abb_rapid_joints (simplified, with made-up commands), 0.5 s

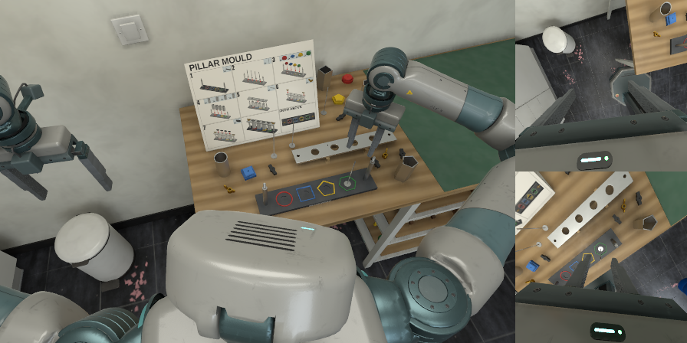R joints 83 60 -70 119 -85 105 -80, 509 -331 186, -1 0 -100, -65 -76 1, 49. L joints 112 68 -76 127 -62 111 -115, 403 358 331, 0 0 -100, 0 -100 0, 128. Torso joints 711. Base. Camera 3 -10 897, 55 -3 -83, -13 -99 -5
T_ROB_R: MoveAbsJ [83.4,59.5,-69.5,118.7,-85.3,104.9,-80.3], v10, fine, tool0;
T_ROB_R: g_MoveTo 48.7;
T_ROB_L: MoveAbsJ [111.8,68.1,-76.2,126.8,-61.7,111.3,-114.8], v10, fine, tool0;
T_ROB_L: g_MoveTo 128.0;
Set_torso [711.3];
Set_base [0.0,0.0,0.0];

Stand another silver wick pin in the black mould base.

T_ROB_R: MoveAbsJ [86.4,40.4,-76.9,98.3,-91.2,101.3,-79.3], v300, fine, tool0;
T_ROB_R: g_MoveTo 29.7;
T_ROB_L: MoveAbsJ [111.6,68.3,-76.3,127.1,-61.9,111.0,-114.9], v10, fine, tool0;
Set_torso [713.6];
Set_base [-0.1,0.0,0.0];
